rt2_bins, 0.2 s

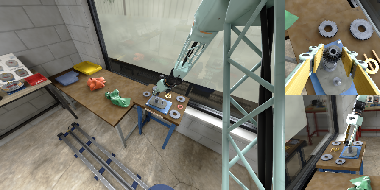R 697 503 971, 27 46 -85, 86 -51 -1, 51. Camera 50 254 1595, 61 39 -69, 54 -84 0

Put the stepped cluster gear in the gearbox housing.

0 130 95 127 129 128 120 187
